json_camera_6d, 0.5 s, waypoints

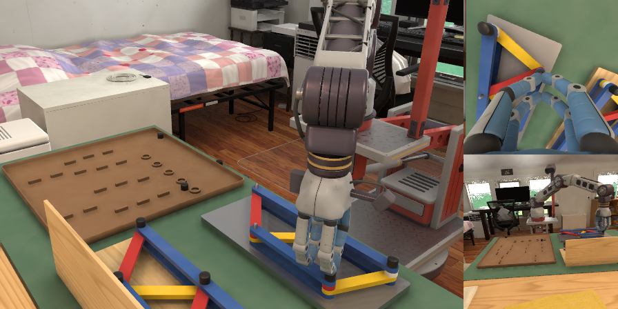R 132 155 695, 0 91 41, -50 36 -79, 0, tips 18 -4 147, 18 8 147, -18 7 146, -18 -5 146. Base. Camera 508, 1 -91 -42
{"arm": {"position": [0.132, 0.155, 0.695], "rotation": [0.868, 0.201, -0.453, -0.496, 0.361, -0.790], "gripper": 0.000, "thumb": [0.018, -0.004, 0.147], "index": [0.018, 0.008, 0.147], "middle": [-0.018, 0.007, 0.146], "ring": [-0.018, -0.005, 0.146]}, "base": [0.000, 0.000, 0.000]}

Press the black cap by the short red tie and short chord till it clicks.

{"arm": {"position": [0.132, 0.149, 0.693], "rotation": [0.868, 0.214, -0.448, -0.496, 0.365, -0.788], "gripper": 0.000, "thumb": [0.018, 0.003, 0.143], "index": [0.018, -0.003, 0.143], "middle": [-0.018, -0.001, 0.143], "ring": [-0.018, 0.004, 0.142]}, "base": [0.000, 0.000, 0.000]}
